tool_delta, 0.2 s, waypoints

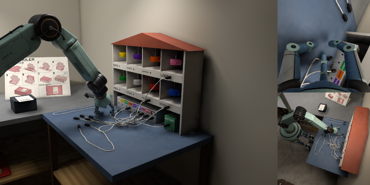R -182 432 1313, 6 75 66, 71 -49 50, 37, tips 0 -25 142, 20 12 146, -27 16 148. Base. Camera 454, 0 24 97, 100 -1 0

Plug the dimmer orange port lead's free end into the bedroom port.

R499499501500500500498t500497502i500500500m505497499 B500500500
